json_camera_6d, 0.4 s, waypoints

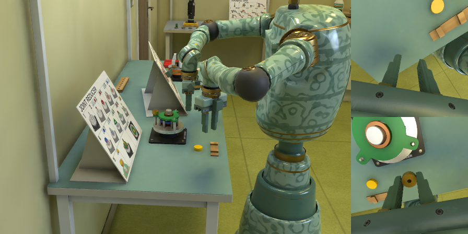R 54 -43 1688, 0 93 38, 10 -38 92, 25. L 119 37 1445, -2 92 38, 79 -22 58, 30. Base. Camera 1538, 2 -93 -37
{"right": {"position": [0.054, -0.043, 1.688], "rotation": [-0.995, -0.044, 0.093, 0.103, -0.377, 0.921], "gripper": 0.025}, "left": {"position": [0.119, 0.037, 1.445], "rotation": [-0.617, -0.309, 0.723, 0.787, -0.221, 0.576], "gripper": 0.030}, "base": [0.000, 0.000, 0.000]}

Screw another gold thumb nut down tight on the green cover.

{"right": {"position": [0.002, -0.024, 1.625], "rotation": [-0.998, -0.038, 0.054, 0.065, -0.370, 0.927], "gripper": 0.000}, "left": {"position": [0.119, 0.036, 1.445], "rotation": [-0.617, -0.310, 0.723, 0.787, -0.222, 0.576], "gripper": 0.030}, "base": [0.000, 0.000, 0.000]}
